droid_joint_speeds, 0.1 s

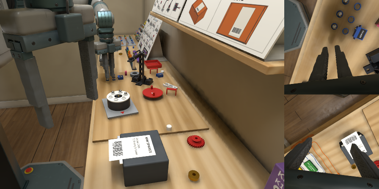R joints 98 73 -81 131 -77 101 -84, 423 -371 246, 0 0 -100, 59 80 0, 97. L joints 82 50 -95 131 78 -84 27, 453 221 63, 0 -1 -100, 81 58 0, 17. Torso joints 693. Camera 522 -689 433, 9 88 -47, 99 -10 0

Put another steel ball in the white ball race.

[-0.01, 0.00, 0.00, -0.01, -0.01, 0.00, -0.01, 0.24, -0.06, 0.28, -0.04, 0.06, -0.07, 0.05, -0.30, 0.86, 0.000]
